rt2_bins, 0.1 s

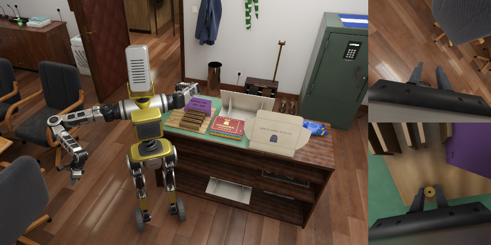R 539 -354 822, 0 -1 -100, -83 55 0, 26. L -210 485 971, 5 46 -89, 99 8 9, 33. Base. Camera -1320 79 2170, 75 -19 -63, -26 -97 -2

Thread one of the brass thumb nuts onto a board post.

0 128 128 128 128 128 128 255 128 128 128 128 128 128 177 128 128 128
